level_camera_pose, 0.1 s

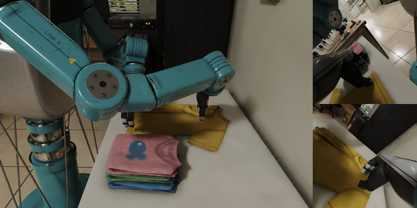R 147 352 655, 0 99 10, 17 -10 98, 27, tips 15 26 124, 22 68 126, 4 68 125. L -82 360 625, 0 100 0, 1 0 100, 36, tips 15 -21 124, 21 -72 125, 4 -72 125. Base. Camera 1152, 0 44 90, 100 0 0
R537588414500599510517490598027t500500500i500500500m500500500 L479590406500600500501500600036t500500500i500500500m500500500 B500500500

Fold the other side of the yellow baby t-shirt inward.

R537588406500600508523492597027i499500499 Lt500501500
